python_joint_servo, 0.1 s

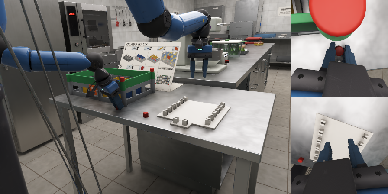R joints 4 28 70 0 -98 -33, 603 -250 142, -1 0 -100, 49 -87 0, 40. L joints -35 -12 96 -9 -61 22, 388 36 20, 39 -11 -91, -27 -96 0, 21. Torso joints 845. Base. Camera -229 -553 327, 78 55 -31, 57 -82 -5
right.servo_j([0.065, 0.497, 1.213, -0.004, -1.715, -0.581])
right.gripper.move(0.040)
left.servo_j([-0.613, -0.216, 1.675, -0.156, -1.067, 0.387])
left.gripper.move(0.021)
torso.move(0.845)
base.move(0.000, 0.000, 0.000)

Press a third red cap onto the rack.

left.servo_j([-0.613, -0.217, 1.680, -0.155, -1.070, 0.386])
left.gripper.move(0.000)
